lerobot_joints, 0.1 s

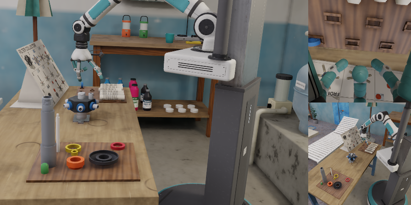R joints -9 51 81 0 48 -69, 679 99 84, -1 0 -100, 21 98 0, 98, tips 0 -119 127, 110 -36 130, 18 25 147, 13 -17 93, -29 -10 147. Torso joints 667. Base. Camera -483 1528 482, 44 -85 -27, -88 -47 6
{"j1.pos": -8.9, "j2.pos": 51.3, "j3.pos": 80.6, "j4.pos": 0.4, "j5.pos": 48.4, "j6.pos": -69.2, "grip.pos": 62, "thumb_x.pos": 0.0, "thumb_y.pos": -118.8, "thumb_z.pos": 126.9, "index_x.pos": 110.5, "index_y.pos": -35.6, "index_z.pos": 130.1, "middle_x.pos": 18.1, "middle_y.pos": 24.7, "middle_z.pos": 146.8, "ring_x.pos": 12.7, "ring_y.pos": -16.6, "ring_z.pos": 93.1, "little_x.pos": -29.1, "little_y.pos": -9.7, "little_z.pos": 146.6, "t1.pos": 667.4, "forward.pos": 0.0, "left.pos": 0.0, "turn_left.pos": 0.0}

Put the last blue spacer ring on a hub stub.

{"j1.pos": -4.6, "j2.pos": 55.7, "j3.pos": 74.2, "j4.pos": -0.3, "j5.pos": 50.0, "j6.pos": -69.8, "grip.pos": 62, "thumb_x.pos": 0.0, "thumb_y.pos": -118.6, "thumb_z.pos": 126.5, "index_x.pos": 111.7, "index_y.pos": -35.9, "index_z.pos": 128.9, "middle_x.pos": 18.5, "middle_y.pos": 24.9, "middle_z.pos": 147.0, "ring_x.pos": 12.7, "ring_y.pos": -16.5, "ring_z.pos": 93.1, "little_x.pos": -29.6, "little_y.pos": -9.3, "little_z.pos": 147.1, "t1.pos": 667.4, "forward.pos": 0.0, "left.pos": 0.0, "turn_left.pos": 0.0}
